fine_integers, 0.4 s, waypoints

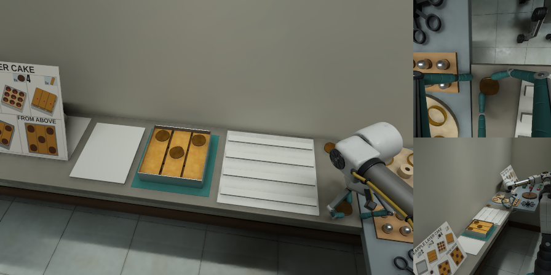R 443 -554 796, -8 -12 -99, 53 84 -14, 47, tips 0 -30 178, 26 14 179, -26 14 178. Base. Camera 8 -210 1610, 64 9 -77, 11 -99 -2
44273,-55377,79558,-8621,-29718,2092,4653,0,-2954,17830,2605,1403,17855,-2618,1439,17828,0,0,0

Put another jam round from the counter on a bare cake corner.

44265,-55347,80112,-8614,-29720,2116,4343,0,-2953,17730,2336,1323,17616,-2399,1414,17602,8,5,0
